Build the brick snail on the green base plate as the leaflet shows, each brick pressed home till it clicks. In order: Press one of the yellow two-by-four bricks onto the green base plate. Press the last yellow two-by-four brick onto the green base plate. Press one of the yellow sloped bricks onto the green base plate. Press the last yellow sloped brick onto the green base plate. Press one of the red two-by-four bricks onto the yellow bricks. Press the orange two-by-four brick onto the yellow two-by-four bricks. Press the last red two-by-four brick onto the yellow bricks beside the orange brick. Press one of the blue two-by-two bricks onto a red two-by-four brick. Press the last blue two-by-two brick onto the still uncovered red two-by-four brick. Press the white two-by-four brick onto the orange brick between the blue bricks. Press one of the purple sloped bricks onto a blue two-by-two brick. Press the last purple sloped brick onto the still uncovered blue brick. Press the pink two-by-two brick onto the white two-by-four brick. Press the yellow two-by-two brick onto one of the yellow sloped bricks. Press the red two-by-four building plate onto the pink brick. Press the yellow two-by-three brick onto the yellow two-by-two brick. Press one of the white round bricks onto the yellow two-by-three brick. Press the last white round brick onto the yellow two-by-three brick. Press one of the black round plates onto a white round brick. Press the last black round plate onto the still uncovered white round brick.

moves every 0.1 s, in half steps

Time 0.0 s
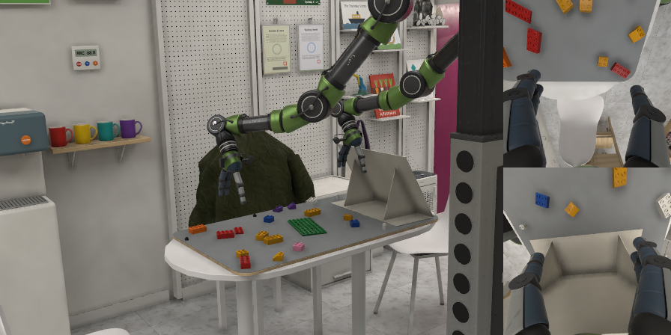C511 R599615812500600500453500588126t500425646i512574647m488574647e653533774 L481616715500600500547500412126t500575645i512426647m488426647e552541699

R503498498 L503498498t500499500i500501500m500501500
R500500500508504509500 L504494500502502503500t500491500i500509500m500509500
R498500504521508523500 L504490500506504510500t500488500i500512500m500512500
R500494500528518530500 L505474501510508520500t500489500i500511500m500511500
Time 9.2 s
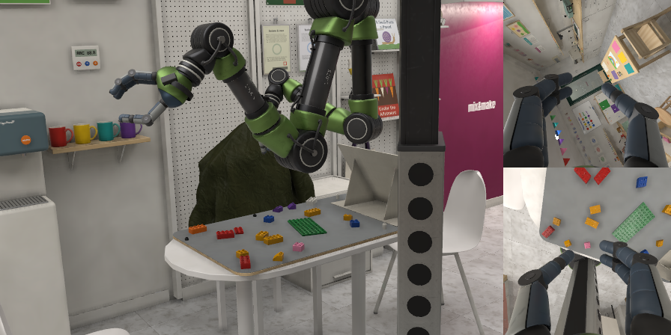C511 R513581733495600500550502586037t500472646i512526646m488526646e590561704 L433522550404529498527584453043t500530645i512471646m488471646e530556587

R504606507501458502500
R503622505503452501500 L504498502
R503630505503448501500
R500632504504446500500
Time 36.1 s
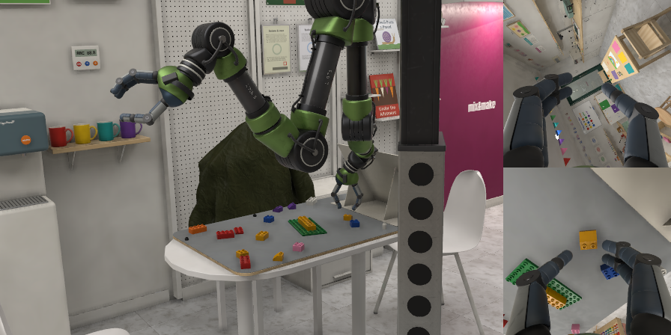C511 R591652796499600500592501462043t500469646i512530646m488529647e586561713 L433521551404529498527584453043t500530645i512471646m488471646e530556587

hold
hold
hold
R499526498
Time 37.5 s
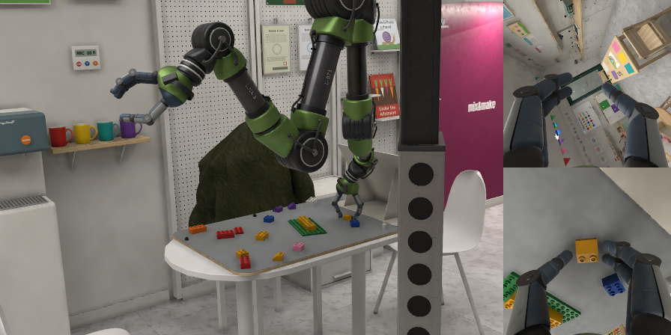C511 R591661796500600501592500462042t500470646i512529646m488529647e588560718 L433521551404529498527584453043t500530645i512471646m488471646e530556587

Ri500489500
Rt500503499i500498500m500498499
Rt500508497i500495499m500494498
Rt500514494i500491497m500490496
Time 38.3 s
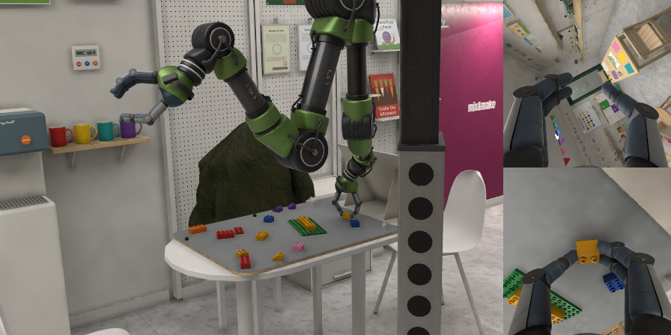C511 R589658796501600500593500463026t500480644i512523646m488523647e587560716 L433521551404529498527584453043t500530645i512471646m488471646e530556587

R419446498499470498500
R397458497499460498500
R386472497499456498500
R381482497499456498500
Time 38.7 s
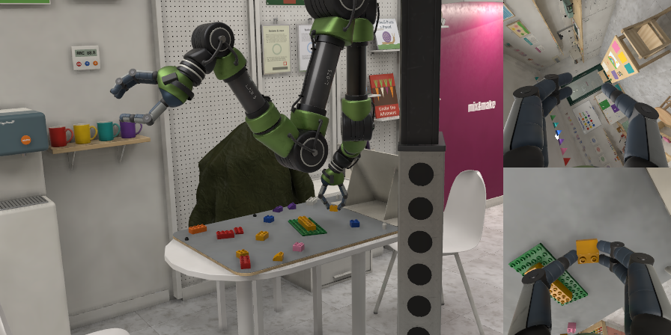C511 R574651795502600500598498482026t500479644i512522646m488522646e585561713 L433521551404529498527584453043t500530645i512471646m488471646e530556587

R380490498499456498500
R379496496498456501500
R380502495498456501500
R397510497500460500500
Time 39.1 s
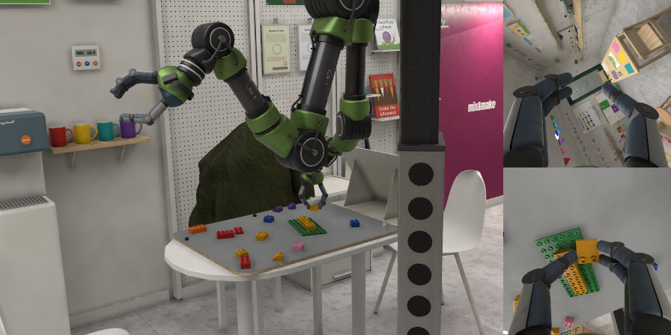C511 R554650795504600500600496506026t500479644i512522646m488522646e583560717 L433521551404529498527584453043t500530645i512471646m488471646e530556587

R418516496500466500500
R450514498500478500500
hold
R493502500
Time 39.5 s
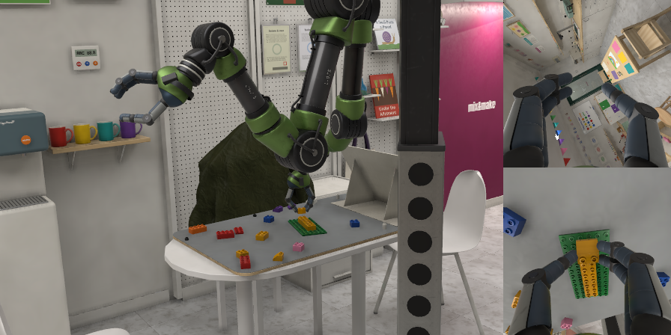C511 R544652795505600501598495521026t500479644i512522646m488522646e581560722 L433521551404529498527584453043t500530645i512471646m488471646e530556587

hold
hold
hold
R500508500506496499500
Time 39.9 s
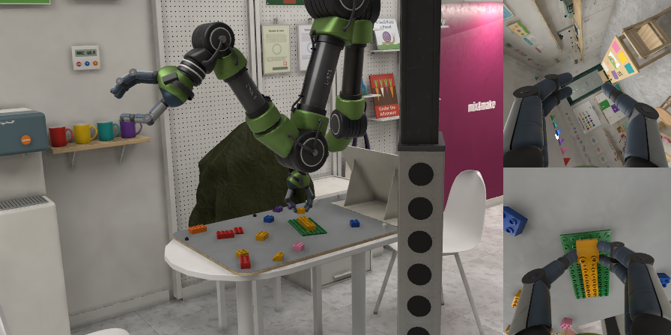C511 R543652794504600501598496522026t500479644i512522646m488522646e581560723 L433521551404529498527584453043t500530645i512471646m488471646e530556587

R500516500511492498500
R500524500511492498500
R502528499
R502526499
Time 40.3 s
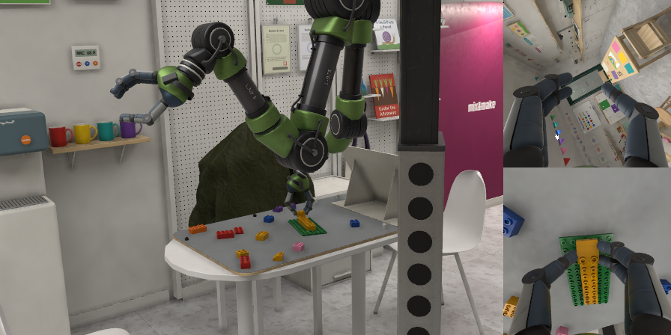C511 R543655795505600506597494525026t500479644i512522646m488522646e580560722 L433521551404529498527584453043t500530645i512471646m488471646e530556587

R502522496
R501516497
R502512499
R502512499
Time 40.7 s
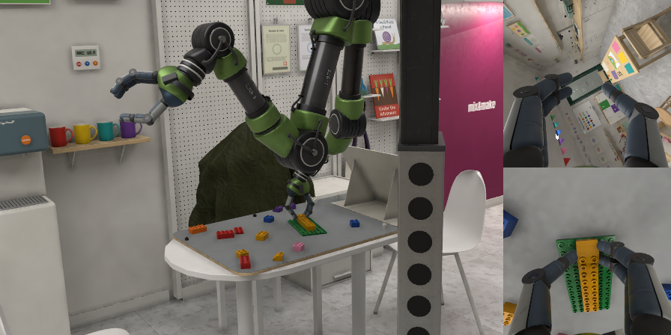C511 R543659794505600506597493525026t500479644i512522646m488522646e580559724 L433521551404529498527584453043t500530645i512471646m488471646e530556587

R502512499
R502516499
R502520499t500514496i500486495
R502524499500500500500
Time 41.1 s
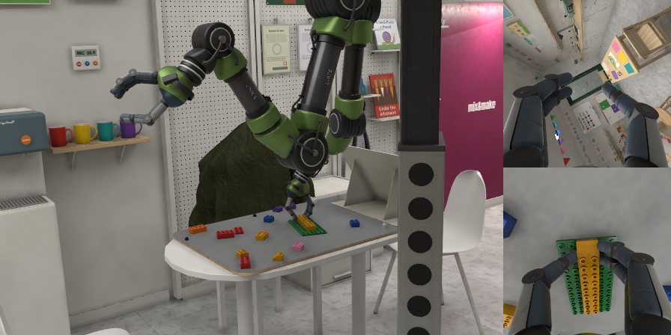C511 R543659794505600507597494525026t500480644i512523646m488522646e580559725 L433521551404529498527584453043t500530645i512471646m488471646e530556587

R503526498t500515495i500487496m500486496
R503528498
R504524500
R504514500
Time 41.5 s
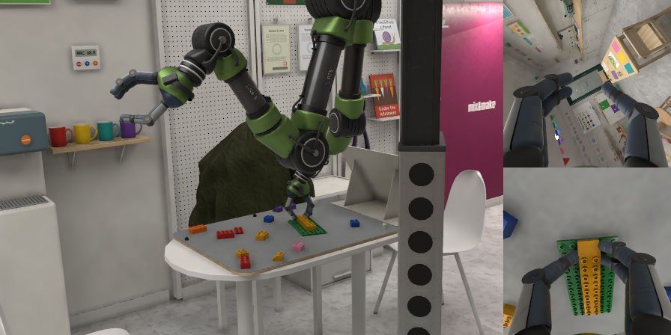C511 R543660794504600507597494525025t500481643i512524646m488524646e579559725 L433522550404529498527584453043t500530645i512471646m488471646e530556588

R504504500
R504502500
R504502500
hold
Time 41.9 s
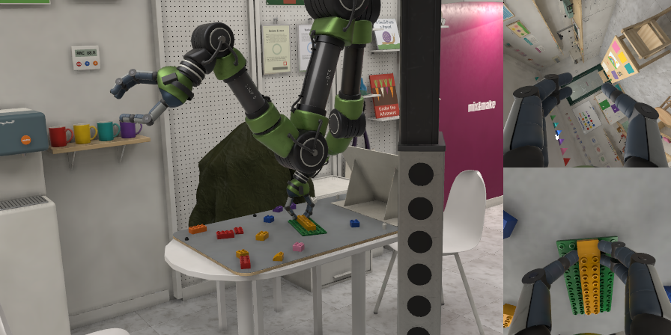C511 R543660794505600506597494525026t500481644i512524646m488523647e580559724 L433521551404529498527584453043t500530645i512471646m488471646e530556587

hold
hold
R503508501501500497500t500519492i500483494m500482494
R502514499501500495500t500520492m500481494
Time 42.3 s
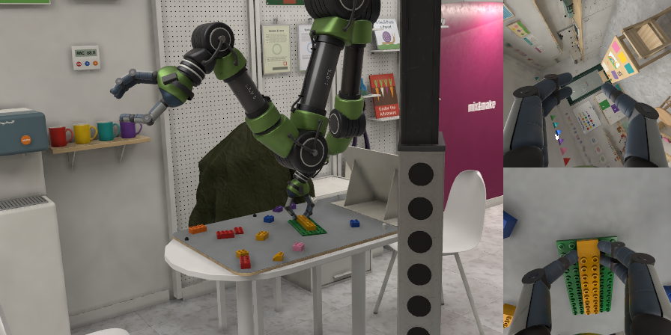C511 R543660794505600507597494525025t500481644i512523646m488523647e580559724 L433521551404529498527584453043t500530645i512471646m488471646e530556587

R502518499500498493500
R502524499500498493500i500482494
R503530498499498491500
R503534498499498491500
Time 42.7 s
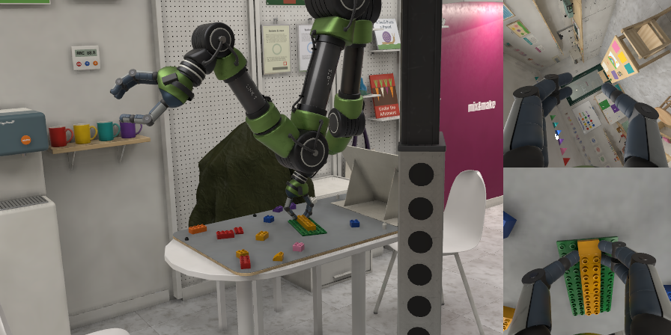C511 R542660794507599507596491526025t500482642i512524646m488524647e579559726 L433522550404529498527584453043t500530645i512471646m488471646e530556587

R506534499
R506532499
R507518500500500496500
R507502500
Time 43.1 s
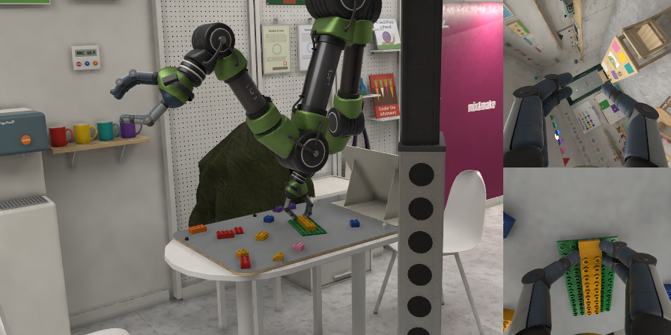C511 R542660794509599507596489526025t500483641i512525646m488525647e578559726 L433522550404529498527584453043t500530645i512471646m488471646e530556588

R507500500
hold
R504502500
hold
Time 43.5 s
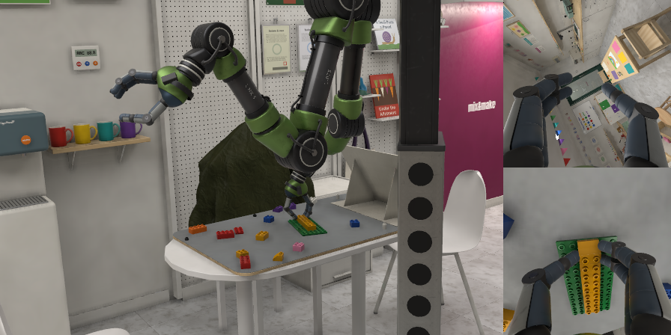C511 R543660795510599507596488526025t500482642i512524646m488524647e579559725 L433521551404529498527584453043t500530645i512471646m488471646e529556587

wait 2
Rt500510497i500491498m500490497
Rt500500499i500500501m500499500
Rt500498500i500502500m500501500
Rt500497500i500503500m500503500
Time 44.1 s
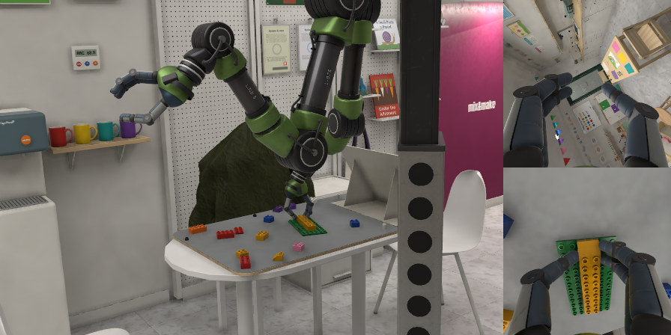C511 R543660795511599507596488526028t500480642i512525647m488526648e579559725 L433521551404529498527584453043t500530645i512471646m488471646e530556587

Rt500497500i500504499m500504499
Rt500496501
Ri500501500m500502500
Rt500496501
R502496499498500504500t500495501
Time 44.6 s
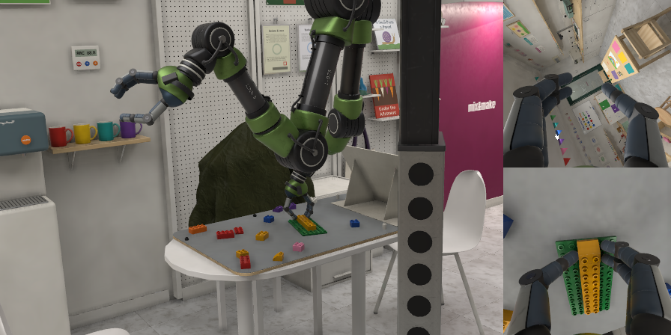C511 R543660795511599507596488526032t500479642i512528646m488529647e579559725 L433521551404529498527584453043t500530645i512471646m488471646e530556587

R503484501494500509500
R503474501491500512500t500496501
R504466502489500516500t500497502
R505468501490500515500t500497502i500501500
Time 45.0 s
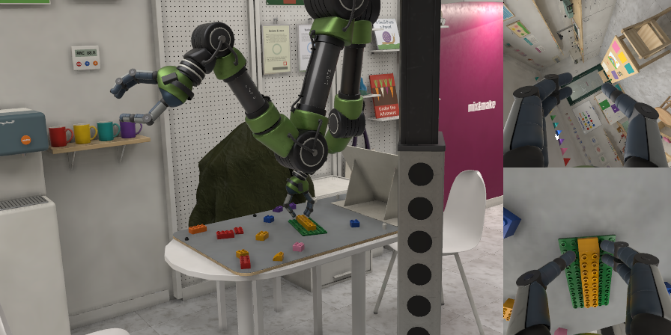C511 R543656795505600503596494527037t500474643i512528647m488529647e580559725 L433521551404529498527584453043t500530645i512471646m488471646e530556587

R510474501t500497502
R518484503m500499499
R527494507498500501500
R536500509t500499500
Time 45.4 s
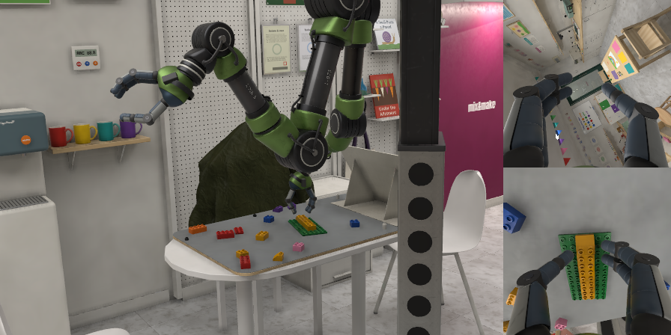C511 R545653795501600500596499527040t500471645i512529647m488528647e581559725 L433521551404529498527584453043t500530645i512471646m488471646e530556587

R539502511
R536506509
R524512504
R512518500
